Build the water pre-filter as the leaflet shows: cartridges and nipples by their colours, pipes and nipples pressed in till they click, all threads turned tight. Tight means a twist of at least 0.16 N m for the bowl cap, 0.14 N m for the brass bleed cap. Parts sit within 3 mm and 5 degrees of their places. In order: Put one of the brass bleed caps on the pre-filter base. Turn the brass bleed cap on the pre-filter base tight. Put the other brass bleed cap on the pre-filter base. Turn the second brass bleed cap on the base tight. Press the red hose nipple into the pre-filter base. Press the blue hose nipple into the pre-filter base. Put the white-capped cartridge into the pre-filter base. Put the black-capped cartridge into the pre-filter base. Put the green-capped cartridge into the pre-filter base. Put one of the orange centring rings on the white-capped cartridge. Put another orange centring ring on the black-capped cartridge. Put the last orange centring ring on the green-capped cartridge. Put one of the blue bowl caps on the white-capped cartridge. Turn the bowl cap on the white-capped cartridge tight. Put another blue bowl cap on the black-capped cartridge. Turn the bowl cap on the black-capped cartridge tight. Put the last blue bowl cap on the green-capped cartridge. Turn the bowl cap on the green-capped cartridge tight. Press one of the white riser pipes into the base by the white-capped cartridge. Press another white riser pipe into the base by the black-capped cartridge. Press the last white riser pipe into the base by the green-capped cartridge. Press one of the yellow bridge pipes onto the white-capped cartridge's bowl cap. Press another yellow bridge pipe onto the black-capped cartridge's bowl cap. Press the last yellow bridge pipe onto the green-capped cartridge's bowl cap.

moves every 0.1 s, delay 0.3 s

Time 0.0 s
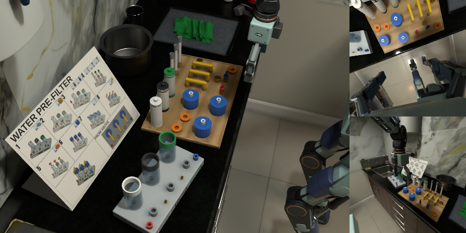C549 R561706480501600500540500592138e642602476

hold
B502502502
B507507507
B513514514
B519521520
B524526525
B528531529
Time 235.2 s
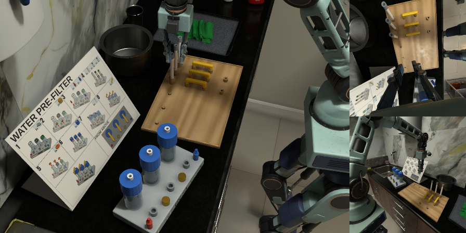C549 R500710502500600500600500492031e569616452

R506508562500472500500
R505517558501478500500
R504525548501486500500
R503528537501494500500
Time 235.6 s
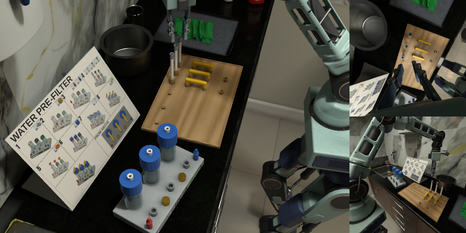C549 R503711530500600499593500538031e563623469

R502523525501498501500
R501515514
R500507507
hold
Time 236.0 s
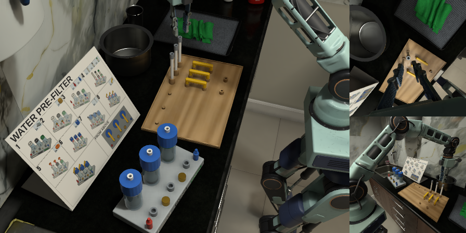C549 R504722547500600499587500550031e559631481

hold
hold
R500504499
R499509499500500499500
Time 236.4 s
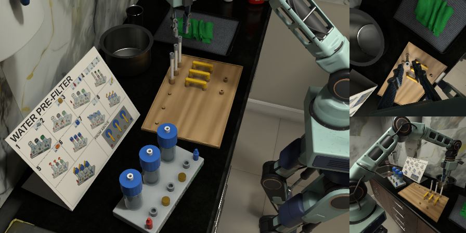C549 R504724549499600500587501550031e558633483

R499516499
R499520499
R499517500
R500511500
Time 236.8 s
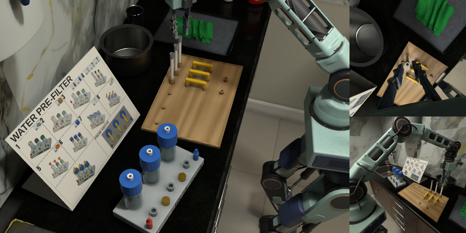C549 R504728549500600500587500550031e557634483

hold
R500501500
hold
R500500500500500500470
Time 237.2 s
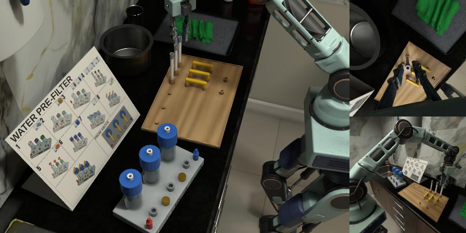C549 R504733549500600500587500550031e556636483

hold
hold
hold
hold
hold
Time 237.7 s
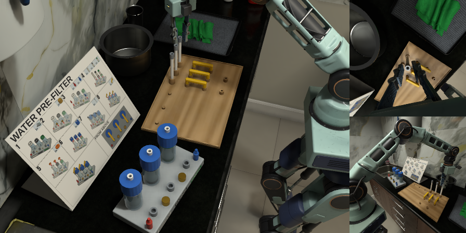C549 R504733549500600500587500550019e556636483

hold
hold
hold
hold
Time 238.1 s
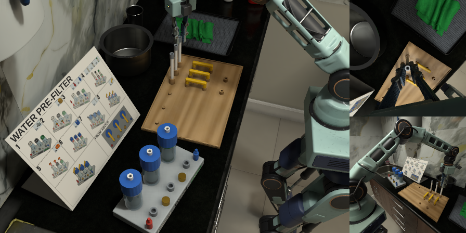C549 R504733549500600500587500550015e556636483

R499493500
R499484500
R500472500
R501461499
R501447500
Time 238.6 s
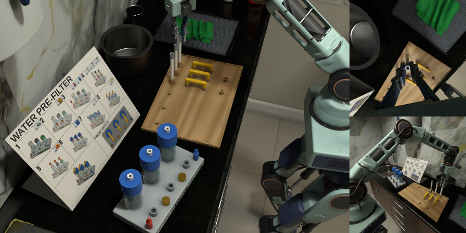C549 R504731549500600500587500550015e557635483

R500438498
R499435491
R498439481500499500500
R496453463500497500500e508483477
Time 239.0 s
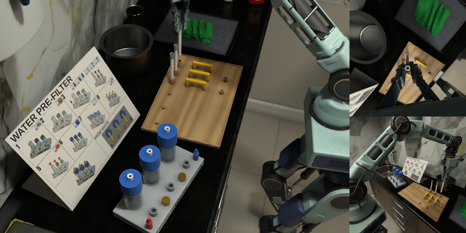C549 R504711549500600500587500550015e561629482

R493468446500495499500e510479466
R492483436500495499500e513478463
R492493433499495500500
R492498433499495500500
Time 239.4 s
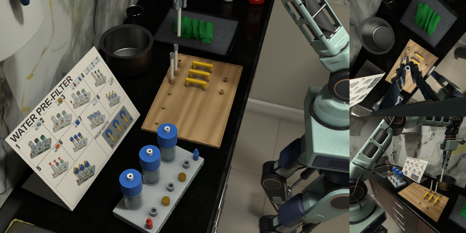C549 R503688537500600501585500553015e566621472

R492498434499495499500
R492497433499494499500
R491497433499494500500
R491497432499495500500
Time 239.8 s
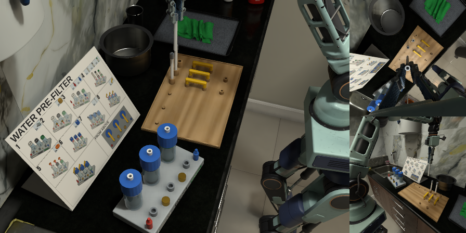C549 R499684507500600501581500559015e574613457

R492498433500495500500
R492497432499494500500
R492497432499494500500
R492497432499495500500
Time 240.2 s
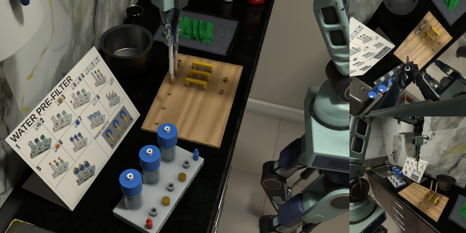C549 R496683477500600501575499566014e579610448

R492498433499495500500
R491498433500494500500e493507477
R491497433500494500500
R492497431499495500500
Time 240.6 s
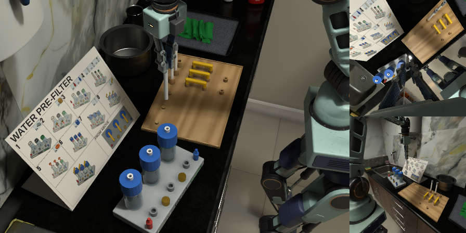C549 R492682447500600501569499572014e580610440

R492498432499495500500
R492499434499494500500
R492503434499494500500
R493518440499495500500
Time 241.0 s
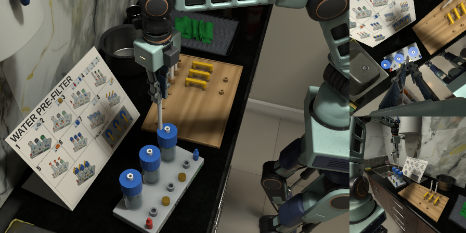C549 R489680417501600501563499577014e574616429

R494535451500496501500
R495551469
R498561486499499500500
R499560497
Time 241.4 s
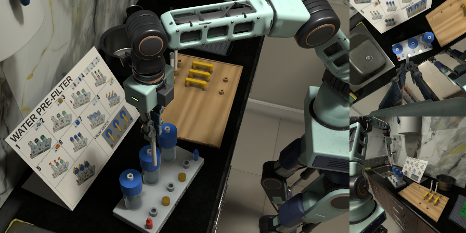C549 R486686390501600501557498582014e567625418

R499552500
R500536500
R500521501e501502495
R500509502
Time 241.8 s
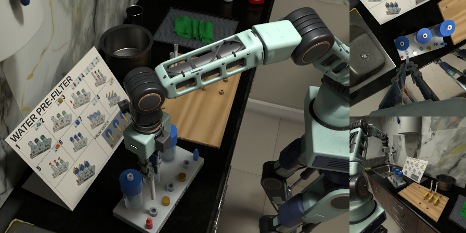C549 R485711384501600501555499583014e565629415

hold
hold
hold
R500505500
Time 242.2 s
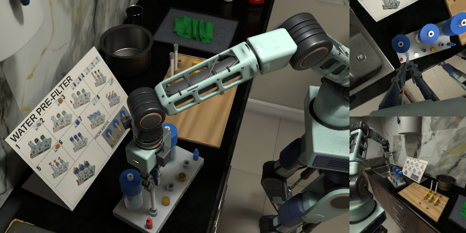C549 R485719384501600500555499583014e565630413

R500510500
R500512501
R500512501500500501500
R500512500
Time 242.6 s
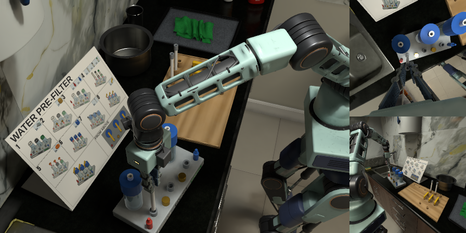C549 R485721384501600501555499583014e565630413

R500513500
R500512500500500499500
R501514501
R502519501501500498500
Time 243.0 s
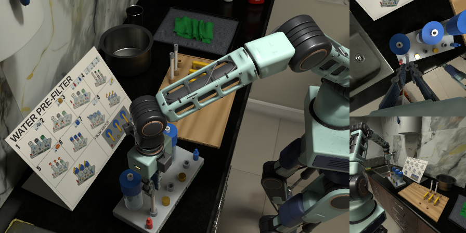C549 R485726384500600501555500583014e564631412

R502522500
R502523500
hold
hold
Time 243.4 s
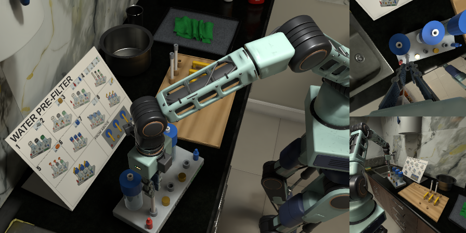C549 R485726384500600500555500583014e564631412

R501516501
R501510500501500498500
R500504500500500499500
R500499500
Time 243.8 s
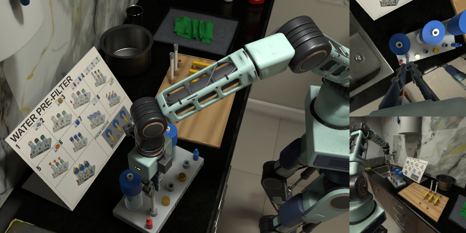C549 R485726384500600500555500583014e563632412

R500497500
R500497500500500500500
hold
hold
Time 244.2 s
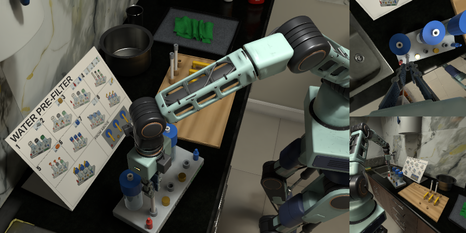C549 R485726384500600500555499583014e564631413

R501500500
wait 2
R500500500
R500500500500500500500
hold
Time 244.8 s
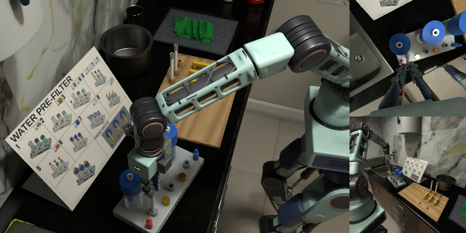C549 R485726384500600500555500583014e564631413

hold
hold
R500500500500500500514
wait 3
R500498500
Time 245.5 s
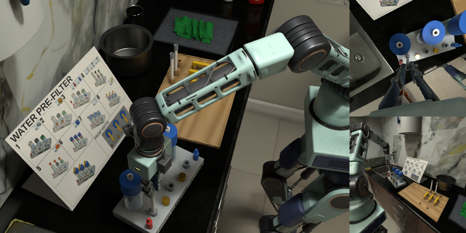C549 R485726384500600500555500583025e564631413

R500492500
R500483501
R501472506500501500500
R502467514500502500503
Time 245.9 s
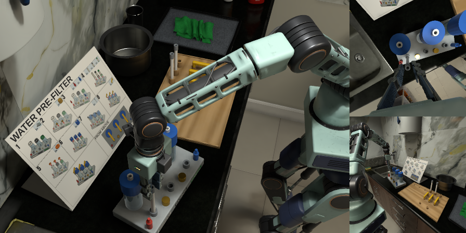C549 R485725384500600500555500583028e564630413

R503475531500503500500
R504487547500504499500
R505497558500506499500
R506502561500506500500
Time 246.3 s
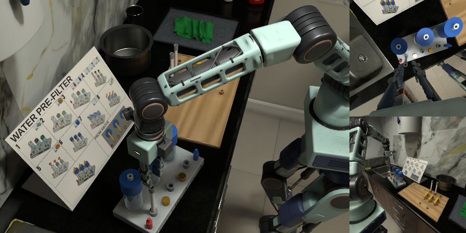C549 R486713391500600500557500582031e568625417

R507503563500506500500
R507502564500506500500
R506502563501506500500
R506502564501507499500
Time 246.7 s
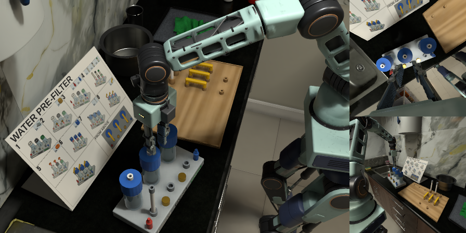C549 R488713418500600500564500576031e572617428

R507503563501507499500
R507503563500506500500
R507503564500506500500e498499517
R507503564501506500500
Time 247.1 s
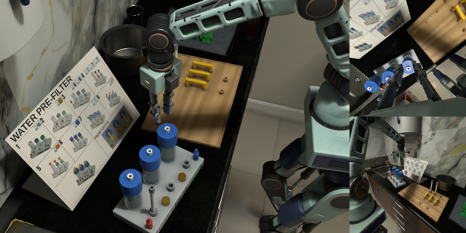C549 R491714445500600500572500570031e573614438

R506503563501507500500
R506503563501507500500
R506503564501506500500
R507502562500506500500
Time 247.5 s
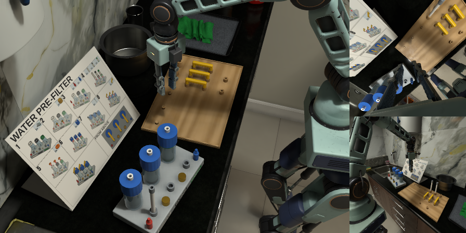C549 R494715474500600500578500562031e571614446

R507502563500506500500
R507503564501506500500
R506507563501505500500
R506510560501504500500
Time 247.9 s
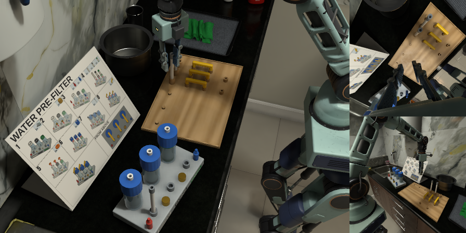C549 R497716502500600499584500555031e567618457

R506513553
R505513543
R503510528
R501506516
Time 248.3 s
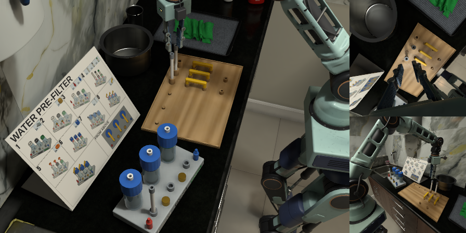C549 R499720528500600500587500549031e561625471

R500502507
hold
hold
R500500499
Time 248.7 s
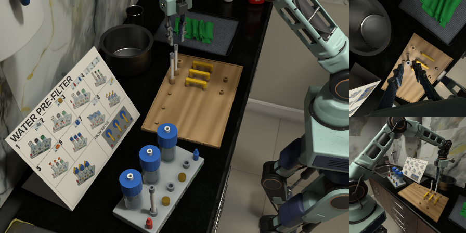C549 R500723537500600500587500550031e559629476

R500504500
R500509500
R501516500
R500520500e493507500
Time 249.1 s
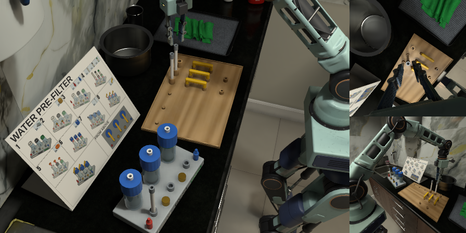C549 R500724537500600500587500550031e559629476

R500517500e493507500
R500512500500500500500
hold
R500501500
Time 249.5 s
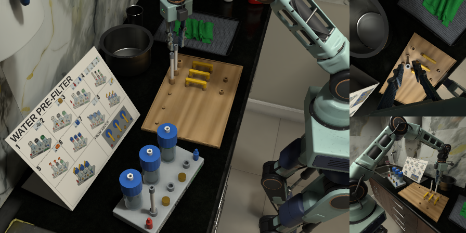C549 R500731537500600500587500549031e556631476

hold
R500500500500500500469
hold
hold
hold
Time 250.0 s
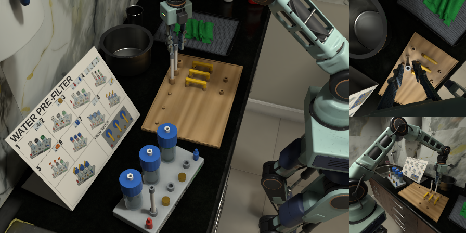C549 R500733537500600500587500549031e556632476

hold
hold
hold
hold
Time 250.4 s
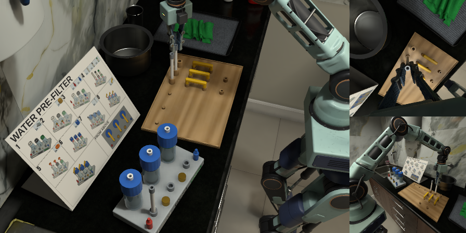C549 R500733537500600500587500549015e556632476

hold
hold
R500494500
R500486500
R501474499
